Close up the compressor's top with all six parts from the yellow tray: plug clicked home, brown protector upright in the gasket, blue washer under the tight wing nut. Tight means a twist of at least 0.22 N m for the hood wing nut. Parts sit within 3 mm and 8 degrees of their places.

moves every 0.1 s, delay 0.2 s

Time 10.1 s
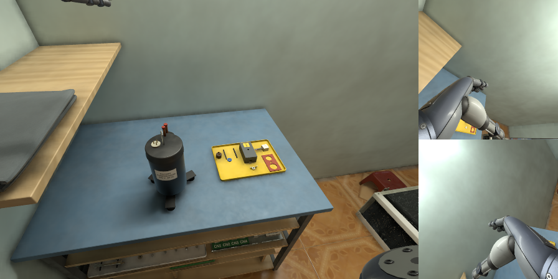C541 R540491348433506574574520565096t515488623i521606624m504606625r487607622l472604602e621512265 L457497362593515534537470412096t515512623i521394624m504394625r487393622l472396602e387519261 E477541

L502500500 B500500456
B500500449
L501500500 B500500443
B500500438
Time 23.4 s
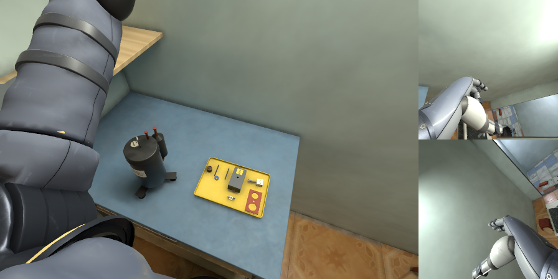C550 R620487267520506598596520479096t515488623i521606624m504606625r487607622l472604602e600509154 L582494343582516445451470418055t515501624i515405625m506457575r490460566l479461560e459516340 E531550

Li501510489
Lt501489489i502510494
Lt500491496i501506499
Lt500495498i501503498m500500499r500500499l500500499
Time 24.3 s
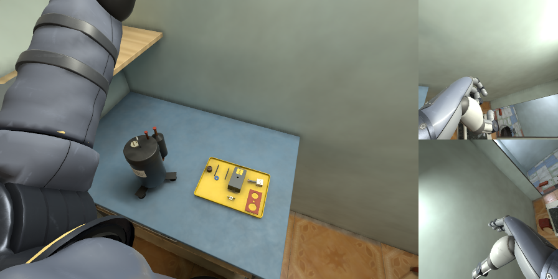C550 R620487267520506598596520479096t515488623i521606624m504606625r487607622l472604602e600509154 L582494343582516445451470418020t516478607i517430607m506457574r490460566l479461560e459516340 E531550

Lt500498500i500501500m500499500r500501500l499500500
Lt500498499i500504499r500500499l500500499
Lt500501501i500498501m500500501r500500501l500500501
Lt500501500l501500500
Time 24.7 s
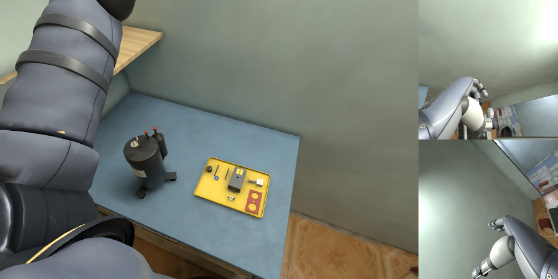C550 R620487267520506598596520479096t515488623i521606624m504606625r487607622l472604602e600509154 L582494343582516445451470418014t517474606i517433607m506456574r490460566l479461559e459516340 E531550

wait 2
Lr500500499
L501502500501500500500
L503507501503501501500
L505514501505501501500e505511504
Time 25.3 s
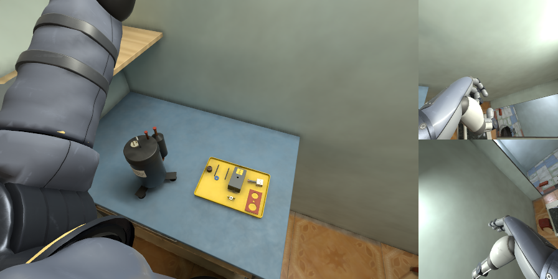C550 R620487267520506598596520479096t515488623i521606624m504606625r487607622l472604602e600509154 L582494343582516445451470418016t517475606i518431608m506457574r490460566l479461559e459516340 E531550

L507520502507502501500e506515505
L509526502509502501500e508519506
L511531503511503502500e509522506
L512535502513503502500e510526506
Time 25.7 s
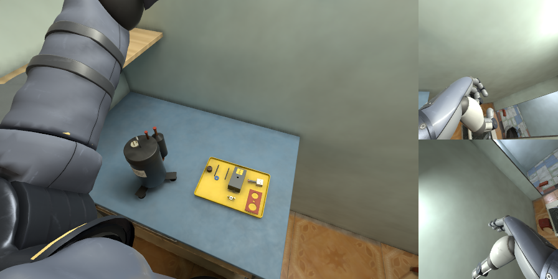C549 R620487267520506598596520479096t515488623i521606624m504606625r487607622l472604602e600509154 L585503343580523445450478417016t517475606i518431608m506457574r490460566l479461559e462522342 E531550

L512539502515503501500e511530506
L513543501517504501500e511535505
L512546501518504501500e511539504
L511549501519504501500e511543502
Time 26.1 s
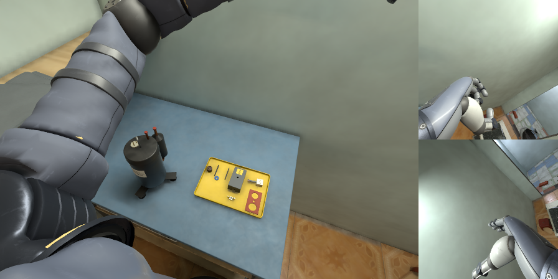C549 R620488267520506598596520479096t515488623i521606624m504606625r487607622l472604602e600509154 L590518344577535447446493416016t517475606i518431608m506457574r490460566l479461559e465532344 E531550

L510550501520503500500e510547499
L509551502521502500500e509550496
L507550502521501500500e507551493
L504550502521501500500e506554489
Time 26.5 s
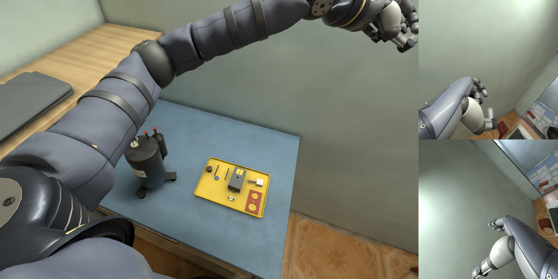C550 R620487267520506598596520479096t515488623i521606624m504606625r487607622l472604602e600509154 L595543345574553458441520422016t517475606i518431608m506457574r490460566l479461559e471555344 E531550

L501551504522499500500e503555485
L498554506520497502500e501555481
L495566510514494507500e501554476
L491580511507490512500e500553472
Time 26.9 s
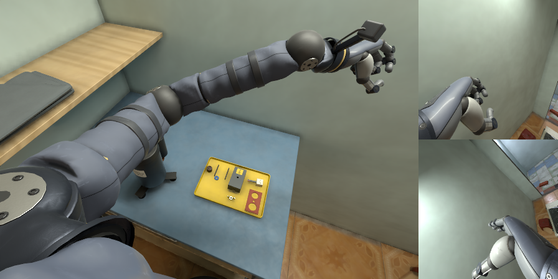C549 R620487267520506598596520479096t515488623i521606624m504606625r487607622l472604602e600509154 L596566348573564478442543431016t517475606i518431608m506457574r490460566l479461559e472579338 E531550

L486589510502488515500e498551468
L481591506500487517500e497548465
L476588501500487518500e496543462
L471584496499488518500e494539461
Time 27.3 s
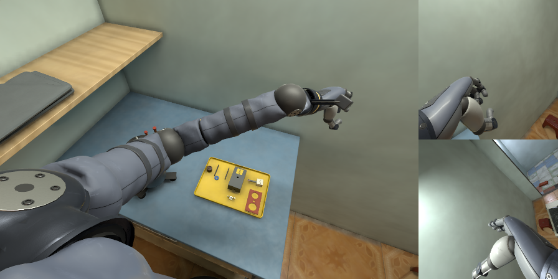C550 R620487267520506598596520479096t515488623i521606624m504606625r487607622l472604602e600509154 L589604353560580493445535424016t517475606i518431608m506457574r490460566l479461559e471601324 E531550

L467579492499488518500e492535460
L464573489499489517500e492530460
L463567487499490517500e491525461
L463560484499491517500e492521464
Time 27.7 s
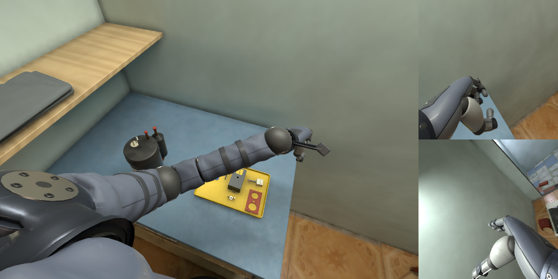C550 R620487267520506598596520479096t515488623i521606624m504606625r487607622l472604602e600509154 L574640350538593500452520415016t517475606i518431608m506457574r490460566l479461559e468617307 E531550

L463553483498492516500e492518466
L465545483498493514500e493514469
L469538484499494512500e493511473
L473530485499495511500e495508477
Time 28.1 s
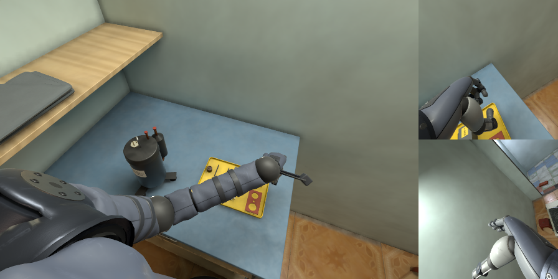C549 R620487267520506598596520479096t515488623i521606624m504606625r487607622l472604602e600509154 L557664343515599501459507409016t517475606i518431608m506457574r490460566l479461559e464625292 E531550

L477524487499496509500e496506481
L483517490500497507500e497504486
L489511493500498504500e498503491
L495505497500499502500
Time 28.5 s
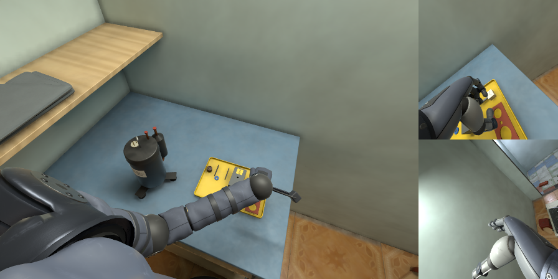C549 R620487267520506598596520479096t515488623i521606624m504606625r487607622l472604602e600509154 L546675337502600500465501407016t517475606i518431608m506457574r490460566l479461559e462628283 E531550

hold
L500500500
hold
hold
L497504496e495500504
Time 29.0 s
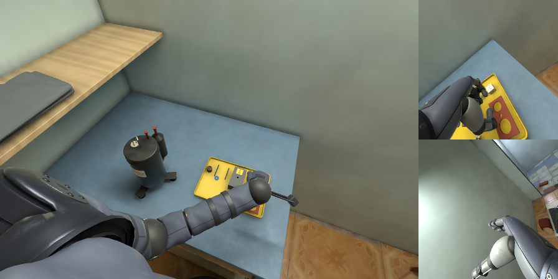C550 R620487267520506598596520479096t515488623i521606624m504606625r487607622l472604602e600509154 L545676337500600500465500406016t517475606i518431608m506457574r490460566l479461559e461628282 E531550

L494509492499499500500e489499507
L493514491e488499508
L494518492e490499508
L496520495e495499504
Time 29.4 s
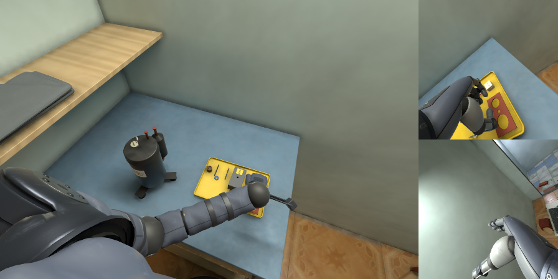C549 R620487267520506598596520479096t515488623i521606624m504606625r487607622l472604602e600509154 L543680334500600500466500406016t517475606i518431608m506457574r490460566l479461559e458628284 E531550

L498519499
L500515500
L500511499
L500507500
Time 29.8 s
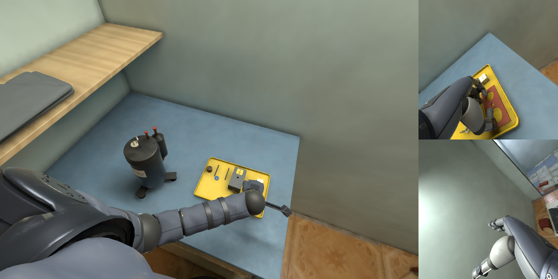C550 R620487267520506598596520479096t515488623i521606624m504606625r487607622l472604602e600509154 L542687333500600500466499406016t517475606i518431608m506457574r490460566l479461559e457628285 E531550

L500505500
L500503500
L500502500
hold
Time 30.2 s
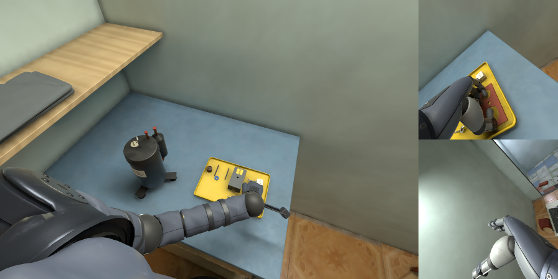C549 R620487267520506598596520479096t515488623i521606624m504606625r487607622l472604602e600509154 L542690332500600499466499406016t517475606i518431608m506457574r490460566l479461559e457628285 E531550

hold
Lt501496500i500504500
Li500505500
Lt500496500i500505500
Lt500497500i500505500
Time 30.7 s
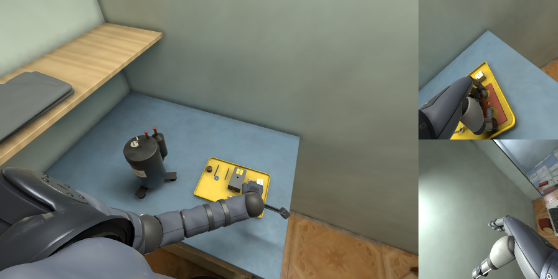C549 R620487267520506598596520479096t515488623i521606624m504606625r487607622l472604602e600509154 L542691332500600499466500406012t518473606i518434608m506457574r490460566l479461559e458628285 E531550

Li501505500
Lt500498500i501505500
Lt500501500i500501499
Lt501495497i501506496m500500499r500500499l500500499
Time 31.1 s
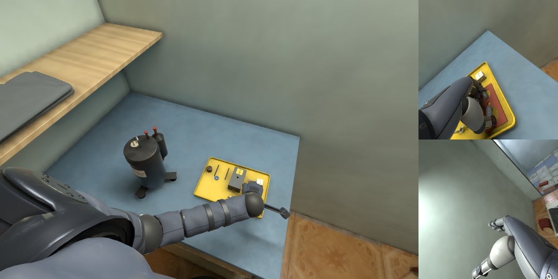C549 R620487267520506598596520479096t515488623i521606624m504606625r487607622l472604602e600509154 L542691333500600499466500406008t517470606i518439609m506457574r490460566l479461559e458628285 E531550

Lt501488494i502511493m500500497r500500497l500500497
Lt502484492i503515491
Lm500500497r500500497
Lt501483491i503518490m500500497r500500497l501499498
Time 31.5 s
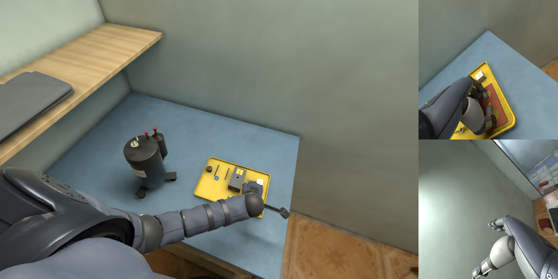C549 R620487267520506598596520479096t515488623i521606624m504606625r487607622l472604602e600509154 L542690332500600499466499406007t518470606i518438608m506457572r490460564l479461557e458628285 E531550

Lm500500497l501499498
Lm500500497r500500497l501499498
Lm500500497r500500497l500500498
hold
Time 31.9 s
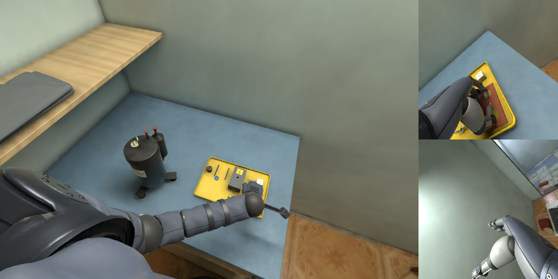C549 R620487267520506598596520479096t515488623i521606624m504606625r487607622l472604602e600509154 L542690333500600499466500406007t518469607i520439608m506457568r490460561l479460555e458628285 E531550

Lm500500497r500499497l500500498
hold
hold
Lm500499498r500499499l500499499
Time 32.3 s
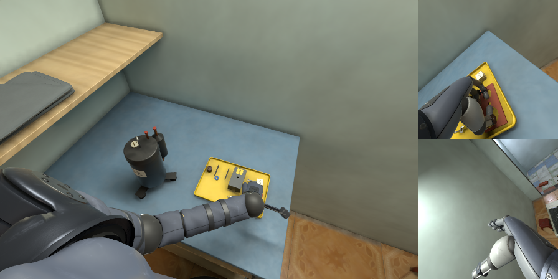C549 R620487267520506598596520479096t515488623i521606624m504606625r487607622l472604602e601509154 L542690333500600500466500406007t518469607i520439608m506457565r490460558l479460553e458628285 E531550

hold
hold
Lt502483490m500499499r499499499l500499499
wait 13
L500498500
L500494500
L500488500
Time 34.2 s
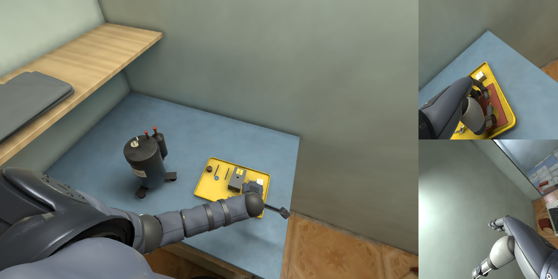C549 R620487267520506598596520479096t515488623i521606624m504606625r487607622l472604602e601509154 L542690333500600500466500406007t518469607i520439608m506455562r490458556l478458551e458628285 E531550

L500482500
L500473499500502500500
L499467497500506500500e489498509
L493472489500516500500
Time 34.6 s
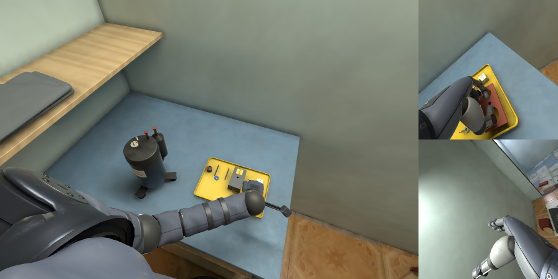C550 R620487267520506598596520479096t515488623i521606624m504606625r487607622l472604602e600509154 L542684332500600500466500406007t519469607i520439609m506455562r490458556l478458551e456628285 E531550

L488481479500526500500
L484490473500531500500
L483496470500532500500
L483500469499532500500
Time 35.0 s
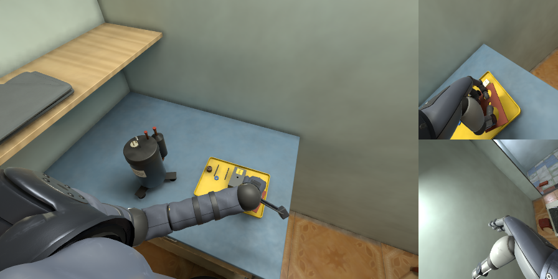C550 R620487267520506598596520479096t515488623i521606624m504606625r487607622l472604602e600509154 L539673326500600500441500419007t519469607i520439609m506455562r490458556l478458551e442625290 E531550

L483501469499532500500
L483502469499531500500e471480524
L484504470499531500500
L485509473499530500500
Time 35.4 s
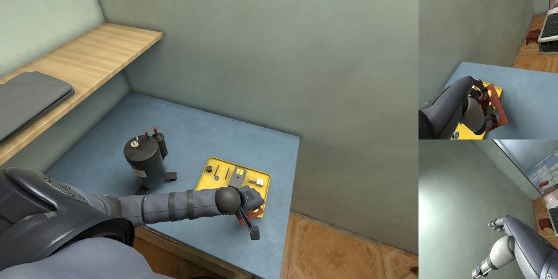C549 R620487267520506598596520479096t515488623i521606624m504606625r487607622l472604602e600509154 L531673313500600501410500456007t519469607i520439609m506455562r490458556l478458551e428619299 E531550

L487514478499528499500
L492519486499520499500
L496522494499511500500
L499515498
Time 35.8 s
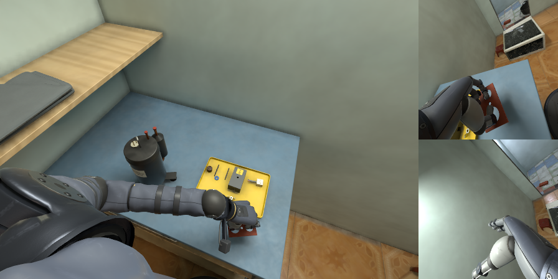C550 R620487267520506598596520479096t515488623i521606624m504606625r487607622l472604602e601509154 L525677302500600500400500497007t519469607i520439609m506455562r490458556l478458551e423612307 E531550

L500505500500501500500
hold
hold
L500503501
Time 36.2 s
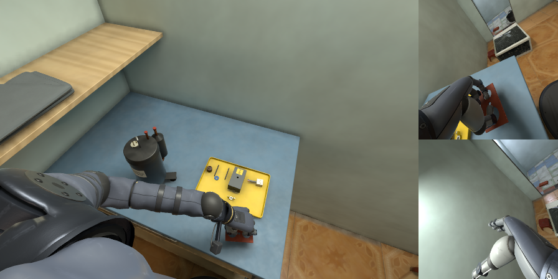C550 R620487267520506598596520479096t515488623i521606624m504606625r487607622l472604602e600509154 L525682301500600500400500503007t519469607i520439609m506455562r490458556l478458551e424612307 E531550

L500507501
L500511500
L500514500500500499500
L500513500
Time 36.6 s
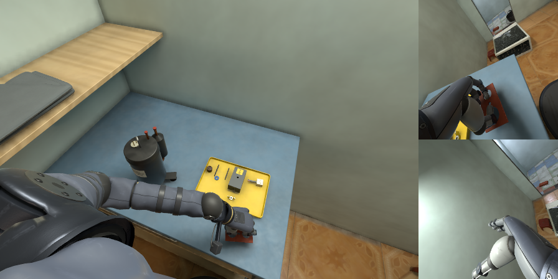C550 R620487267520506598596520479096t515488623i521606624m504606625r487607622l472604602e600509154 L525685301500600500400500503007t519469607i520439609m506455562r490458556l478458551e425613307 E531550

L500510499
L500508500t502483489i501517490r500499500
L500506500
hold
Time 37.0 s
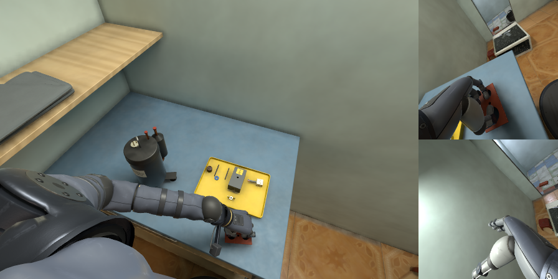C549 R620487267520506598596520479096t515488623i521606624m504606625r487607622l472604602e600509154 L525690301501600500400501504007t519469607i520439609m506455562r490458556l478458551e426614306 E531550

L500502500
hold
hold
hold
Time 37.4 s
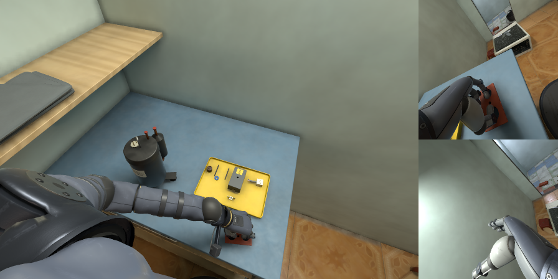C549 R620487267520506598596520479096t515488623i521606624m504606625r487607622l472604602e600509154 L525691301501600500400501503007t520469607i521439609m506455562r490457556l478458551e426614305 E531550

Lt501491496i499510495
Lt500501500i500501500
Lt500502500i500499500
Lt500503501i501497500
Lt500504500i501495500
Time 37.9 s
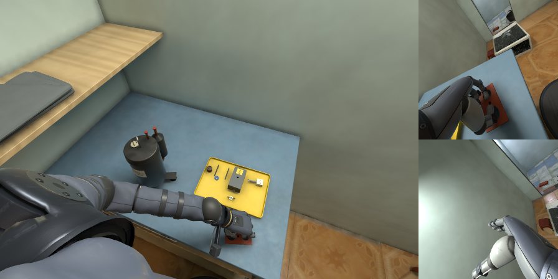C550 R620487267520506598596520479096t515488623i521606624m504606625r487607622l472604602e600509154 L525691301501600500400501503008t520469607i520439609m506455562r490457556l478458551e426614305 E531550

Lt499506501i499492500m500501503r500501502l500501501
Lt498504499i498494499m500501506r500503503l501503503
Lt498502499i497497499r500502506l500501504
Lm500500506r500501504l501501503
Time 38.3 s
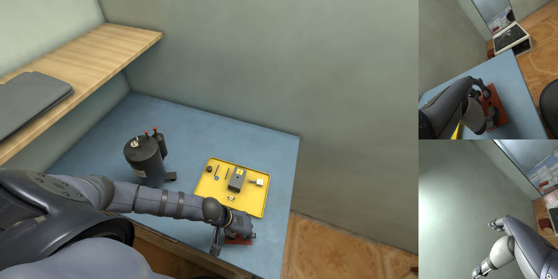C550 R620487267520506598596520479096t515488623i521606624m504606625r487607622l472604602e600509154 L525691301501600500400501503016t519475608i521432609m506456564r490458557l478459551e426614305 E531550

Li498500499m500500506l501500506
Lr500500502
Li499500500m500500503r500500502
Lr500500502
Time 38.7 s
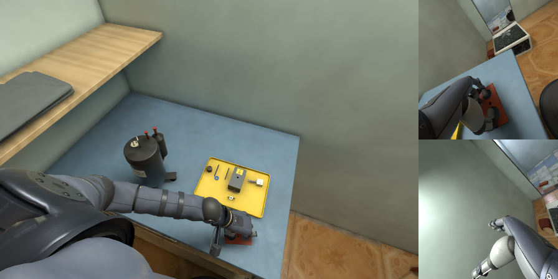C550 R620487267520506598596520479096t515488623i521606624m504606625r487607622l472604602e600509154 L525691301501600500400501503017t518476607i518431608m506456572r490460562l479461557e426614305 E531550

Lm500500501r500500502
L500498500r500500502
L500495500r500500502
L499493500
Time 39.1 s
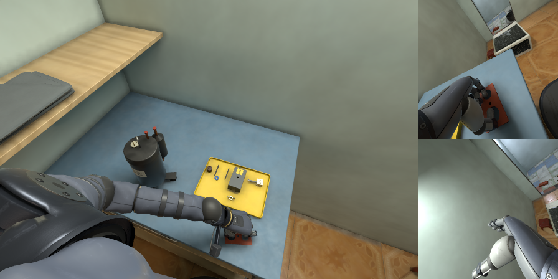C550 R620487267520506598596520479096t515488623i521606624m504606625r487607622l472604602e600509154 L525691301501600500400501503017t518476607i517431608m506456574r490460565l479460559e426614305 E531550

L499490500
L500489500
L501488500
L500491500
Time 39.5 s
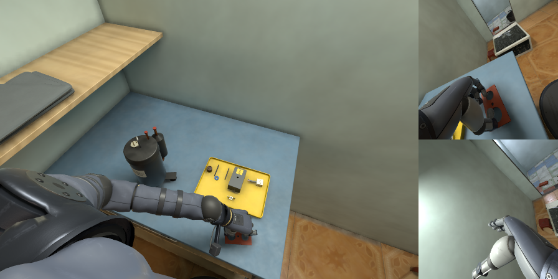C550 R620487267520506598596520479096t515488623i521606624m504606625r487607622l472604602e600509154 L525687301501600500400501503017t518476607i517431608m506456574r490460566l479460559e425613306 E531550

L500493500
hold
hold
hold
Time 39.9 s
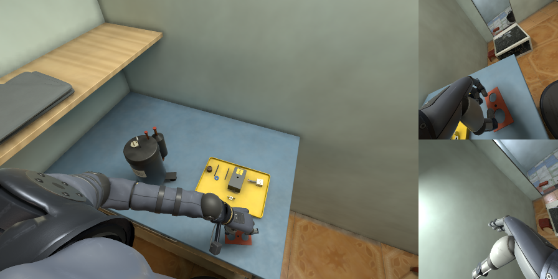C549 R620487267520506598596520479096t515488623i521606624m504606625r487607622l472604602e600509154 L525684301501600500400501503017t518476607i517431608m506456574r490460566l479460559e424613307 E531550

L499497500500494500500t498507501i499492500
L498495499500486500500t497512506i498487506
L496493498500476500500t497512506
L495490498500469500500
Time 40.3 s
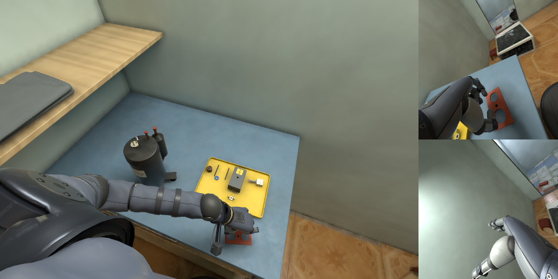C550 R620488267520506598596520479096t515488623i521606624m504606625r487607622l472604602e600509154 L524683301501600500400501493026t516481608i516424609m506456574r490460566l479460559e423614302 E531550

L494488498500464500500t499503502
L494489499500461501500e504519444
L494490500500460501500t501500500e511517444
L494490500501461501500t501500500e517515444
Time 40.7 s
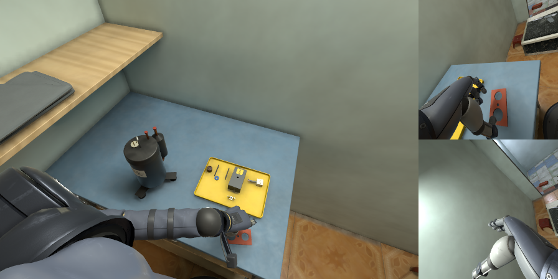C549 R620487267520506598596520479096t515488623i521606624m504606625r487607622l472604602e601509154 L522678300500600499417500445037t514489613i515418614m506456574r490460566l479460559e421622281 E531550

L494491499501461501500e523512446
L494493499501461501500e528508453
L495496498501462501500e528506473
L496501498500466501500e524506495
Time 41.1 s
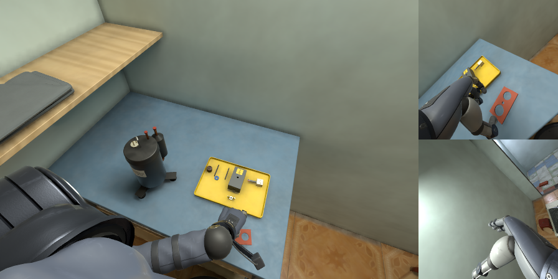C549 R620487267520506598596520479096t515488623i521606624m504606625r487607622l472604602e600509154 L519674300500600499462500408037t515489613i515418614m506456574r490460566l479460559e430627259 E531550

L498511500500479500500e514504509
L500518501500491500500e505502515
L499514501e501501511
Le501500504
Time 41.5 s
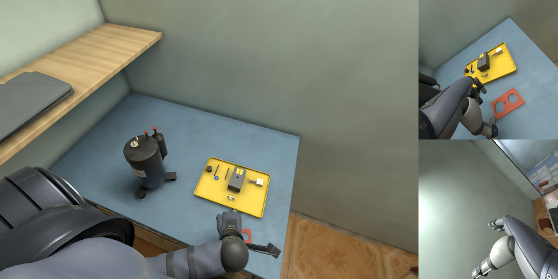C550 R620487267520506598596521479096t515488623i521606624m504606625r487607622l472604602e600509154 L518678300500600500495500400037t515489613i515418614m506456574r490460566l479460559e436629260 E531550

L500500499
hold
hold
L500503500
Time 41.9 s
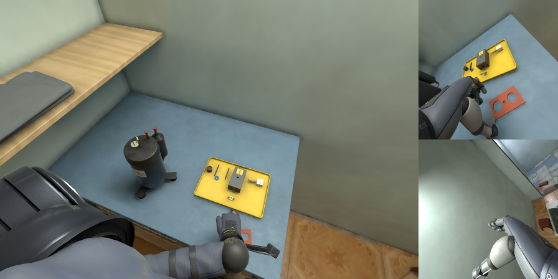C549 R620487267520506598596520479096t515488623i521606624m504606625r487607622l472604602e600509154 L518679300500600500495500400037t515489613i515418614m506456574r490460566l479460559e436629261 E531550

L500507500501500501500
L500512500
L501514500500501500500
L501515500
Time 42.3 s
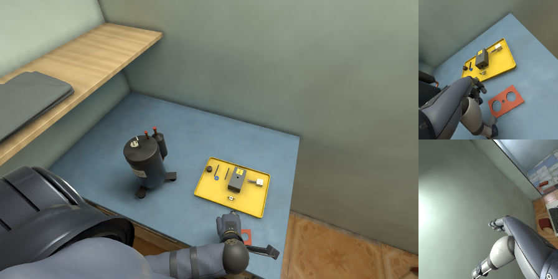C550 R620487267520506598596520479096t515488623i521606624m504606625r487607622l472604602e600509154 L518681300499600500495500400037t515489613i515418614m506456574r490460566l479460559e436629261 E531550

L500515500
L500511500
L500508501
L500506500
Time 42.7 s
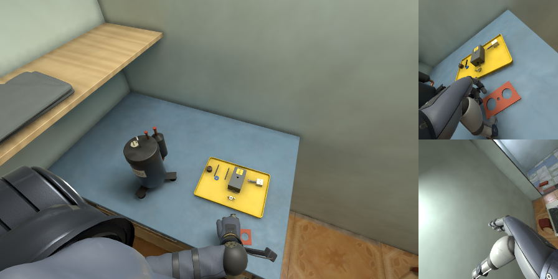C549 R620487267520506598596520479096t515488623i521606624m504606625r487607622l472604602e600509154 L518688300499600500494500400037t515489613i515418614m506456574r490460566l479460559e437629261 E531550

L500504500
hold
L499503500
hold
Li500499501
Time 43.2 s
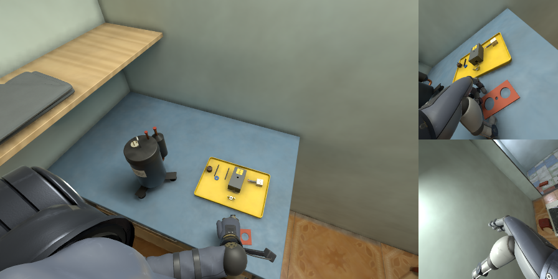C549 R620487267520506598596520479096t515488623i521606624m504606625r487607622l472604602e600509154 L518690300500600500494500400037t515489613i515418614m506456574r490460566l479460559e437629261 E531550

Lt500501501
hold
Lt501497496i501504494
Lt501495494
Li501504494
Lt501496497i501504498
Lt501495499i501504500
Lt501495499i501505500
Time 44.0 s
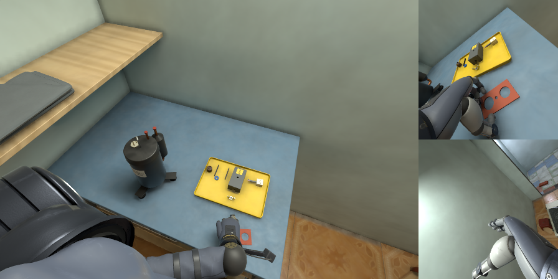C550 R620487267520506598596520479096t515488623i521606624m504606625r487607622l472604602e600509154 L518691300500600500494500400030t516484607i516422608m506456574r490460566l479460559e437629261 E531550

Lt500496499i500503499
Lt500490498i501510497m500500497r500500498l500500498
Lt501484495i502516494r500500497
Lt502484495i503515494m500500497l501500497
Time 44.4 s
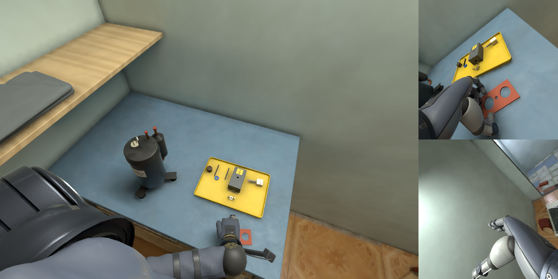C549 R620487267520506598596520479096t515488623i521606624m504606625r487607622l472604602e600509154 L518691300500600500494500400024t516480606i517426607m506456574r490460566l479460559e437629261 E531550

Lt501503501i500502502m500500502r500500502l500501502
Lt500505503i499500505m500500503
Li499500505
Lt500500502
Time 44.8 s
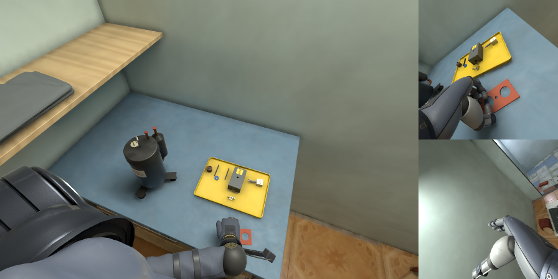C549 R620487267520506598596520479096t515488623i521606624m504606625r487607622l472604602e600509154 L518691300500600500494500400007t518470604i519438605m506456572r490460564l479461558e437629261 E531550

Lt500497500i500505500
Lt501496500i501505500
Lt500495500i500505500
Lt500495500i500505500
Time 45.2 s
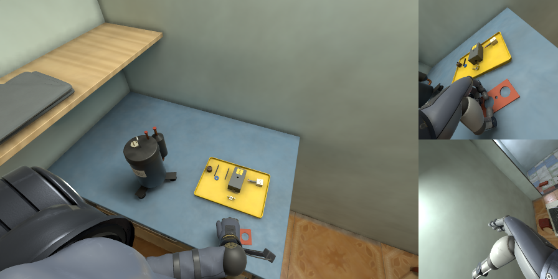C550 R620487267520506598596520479096t515488623i521606624m504606625r487607622l472604602e600509154 L518691300500600500494500400009t517472607i518440608m506456574r490460566l478461560e437629261 E531550

Lt500496500i501505500
Lt500496500i501505500
Lt500497500
L500499500t500504500i498490500
